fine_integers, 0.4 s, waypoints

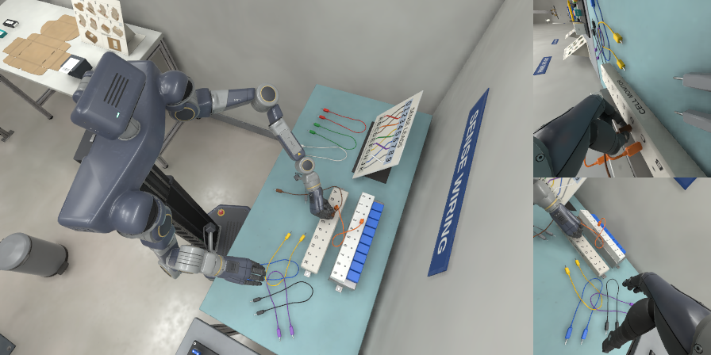R 319 -283 234, 0 0 -100, 100 0 0, 96, tips 15 -12 123, 21 106 124, 4 106 125, -13 107 122, -28 104 102. L 610 -13 58, 78 -20 -59, 34 93 13, 0, tips 14 -38 123, 16 -59 126, 6 -45 63, -11 -43 56, -22 -42 51. Base. Camera 522 -410 1222, -15 42 -89, 99 11 -12
31891,-28275,23440,-22204,-22197,-31,9600,1493,-1203,12307,2112,10564,12424,394,10632,12533,-1255,10667,12163,-2815,10435,10224,61009,-1336,5823,4553,21522,-508,0,1359,-3759,12287,1557,-5911,12578,647,-4509,6292,-1050,-4294,5592,-2201,-4178,5084,0,0,0

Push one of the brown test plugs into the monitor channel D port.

32038,-28258,23415,-22204,-22196,-7,9600,1492,-1200,12307,2113,10562,12425,393,10631,12533,-1256,10665,12164,-2816,10434,10224,61067,-1306,5722,4551,21540,-515,32,1433,-3780,12278,1554,-5835,12582,642,-4511,6286,-980,-4334,5551,-2143,-4128,5166,2,6,13
